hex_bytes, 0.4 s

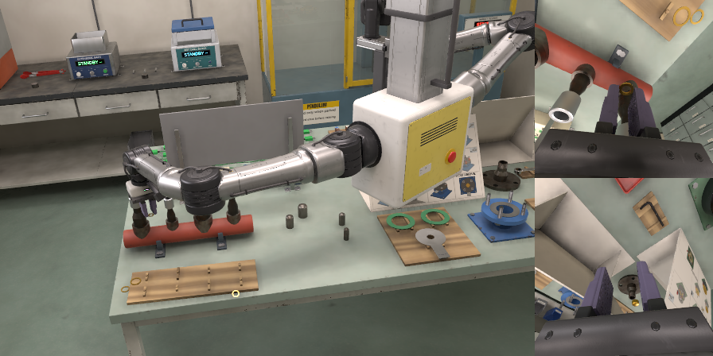R 514 735 1839, 0 100 0, 35 0 94, 34. L -412 863 1347, -1 100 0, -88 0 -47, 16. Base. Camera 1045, -3 50 87, 100 6 0

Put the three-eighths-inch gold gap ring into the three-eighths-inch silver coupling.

800800800800800800A456235196128017EC799DEB800800800
